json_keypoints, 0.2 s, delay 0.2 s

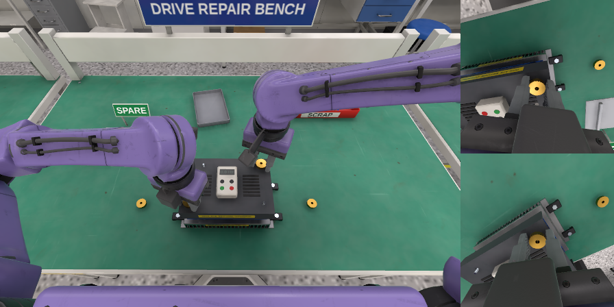R 395 -77 133, 0 1 -100, -38 -92 0, 28. L 295 93 133, 0 0 -100, 38 92 0, 26. Base. Head 0 56. Camera 121 1 571, 57 0 -82, 0 -100 0
{"right": {"points": [394.7, -77.8, 253.3, 403.7, -54.8, 133.4, 385.3, -99.5, 133.2]}, "left": {"points": [294.4, 93.7, 253.0, 303.4, 114.7, 133.0, 285.9, 72.2, 133.0]}, "base": [0.0, 0.0, 0.000], "head": [0.000, 0.969]}

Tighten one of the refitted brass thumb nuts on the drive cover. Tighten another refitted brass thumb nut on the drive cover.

{"right": {"points": [396.3, -77.2, 252.3, 383.2, -52.8, 132.4, 407.8, -101.0, 132.1]}, "left": {"points": [294.9, 93.4, 252.8, 282.9, 117.6, 132.8, 307.4, 69.4, 132.8]}, "head": [-0.001, 0.969]}
